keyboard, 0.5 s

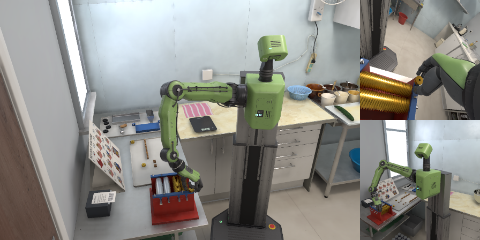R 20 972 1061, -6 100 -3, 99 6 -9, 32, tips 15 23 124, 24 71 126, 6 70 125, -10 40 66. Base. Camera 1973, -2 49 87, 100 3 0

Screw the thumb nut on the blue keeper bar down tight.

> f1 s1 k1 q30 l4 x1
